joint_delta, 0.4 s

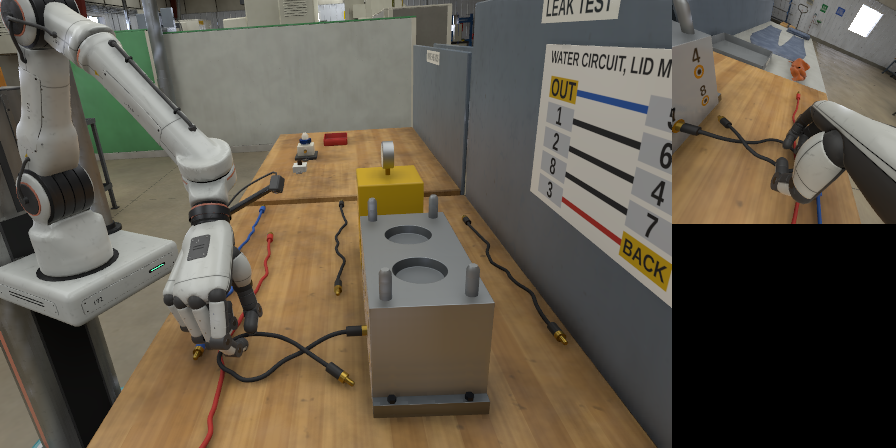R joints 0 14 119 -70 43 112, 632 -98 34, 24 8 -97, 30 -95 0, 8, tips 24 46 155, 25 88 157, 9 62 105, -14 58 94, -30 55 85. Torso joints 486. Base. Camera 1045 -530 464, -45 81 -38, 88 47 -6

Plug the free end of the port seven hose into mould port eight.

R484515479505485483499t500499500i500499500m500500500r500500500l500500499
